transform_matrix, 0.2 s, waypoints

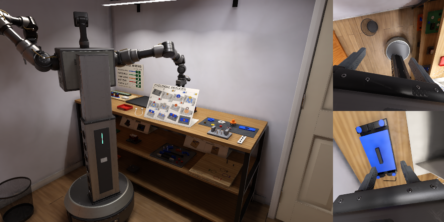R -83 -756 178, 0 -1 -100, -36 93 -1, 60. L 395 286 437, 0 0 -100, 0 -100 0, 110. Base. Camera -1528 410 639, 77 -54 -32, -57 -82 2
right matrix: -0.931 -0.364 0.002 -0.083 -0.364 0.931 -0.008 -0.756 0.001 -0.009 -1.000 0.178; gripper: 0.060
left matrix: 1.000 0.000 0.000 0.395 0.000 -1.000 0.000 0.286 0.000 0.000 -1.000 0.437; gripper: 0.110
base: 0.000 0.000 0.000

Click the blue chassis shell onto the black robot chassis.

right matrix: -0.931 -0.365 0.003 -0.087 -0.365 0.931 -0.007 -0.746 0.000 -0.007 -1.000 0.190
left matrix: 1.000 0.000 0.000 0.396 0.000 -1.000 0.000 0.286 0.000 0.000 -1.000 0.438
base: 0.000 0.000 0.001
